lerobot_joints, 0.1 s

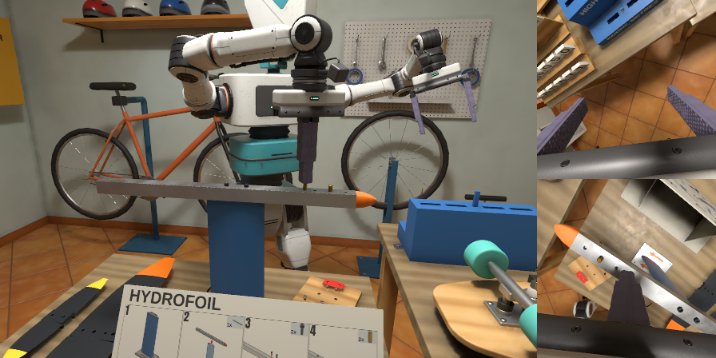R joints 112 24 -106 60 -69 95 44, 578 -195 417, 0 0 -100, -17 -99 0, 0. L joints 124 72 -95 108 -87 99 -25, 458 392 481, 34 8 -94, -80 -50 -33, 128. Torso joints 376. Base. Camera 1102 -547 588, -86 44 -27, 46 89 1
{"right_j1.pos": 112.2, "right_j2.pos": 23.8, "right_j3.pos": -105.9, "right_j4.pos": 60.5, "right_j5.pos": -69.3, "right_j6.pos": 94.6, "right_j7.pos": 44.2, "right_grip.pos": 0, "left_j1.pos": 123.8, "left_j2.pos": 72.3, "left_j3.pos": -94.7, "left_j4.pos": 107.9, "left_j5.pos": -87.0, "left_j6.pos": 99.3, "left_j7.pos": -24.6, "left_grip.pos": 100, "t1.pos": 375.8, "forward.pos": 0.0, "left.pos": 0.0, "turn_left.pos": 0.0}

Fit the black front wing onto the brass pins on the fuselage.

{"right_j1.pos": 112.6, "right_j2.pos": 23.6, "right_j3.pos": -105.7, "right_j4.pos": 60.0, "right_j5.pos": -69.1, "right_j6.pos": 95.1, "right_j7.pos": 44.0, "right_grip.pos": 0, "left_j1.pos": 123.7, "left_j2.pos": 72.4, "left_j3.pos": -94.7, "left_j4.pos": 108.0, "left_j5.pos": -87.0, "left_j6.pos": 99.3, "left_j7.pos": -24.6, "left_grip.pos": 100, "t1.pos": 375.9, "forward.pos": 0.1, "left.pos": 0.0, "turn_left.pos": 0.0}
